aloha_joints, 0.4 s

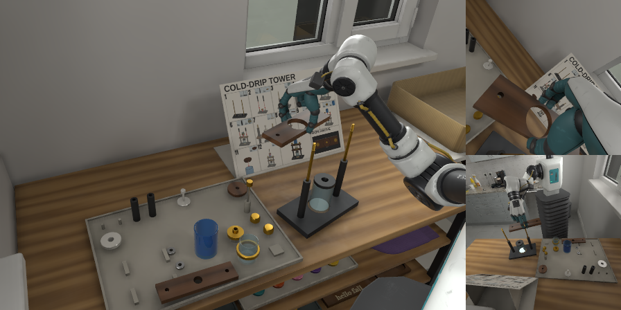R joints 28 44 120 41 -104 25, 478 -382 311, 0 0 -100, 99 -11 0, 54, tips 15 12 124, 24 81 125, 6 81 125, -10 42 56, -22 42 51. Torso joints 372. Base. Camera 90 376 825, 49 -64 -60, -78 -63 4
[0.497, 0.769, 2.098, 0.715, -1.809, 0.439, 0.57, 0.015, 0.012, 0.124, 0.024, 0.081, 0.125, 0.006, 0.081, 0.125, -0.010, 0.042, 0.056, -0.022, 0.042, 0.051, 0.372, 0.000, 0.000, 0.000]

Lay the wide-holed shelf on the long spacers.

[0.521, 0.721, 2.097, 0.674, -1.847, 0.416, 0.41, 0.016, 0.038, 0.119, 0.023, 0.067, 0.124, 0.006, 0.067, 0.122, -0.011, 0.043, 0.056, -0.021, 0.041, 0.052, 0.372, -0.020, -0.027, -0.114]
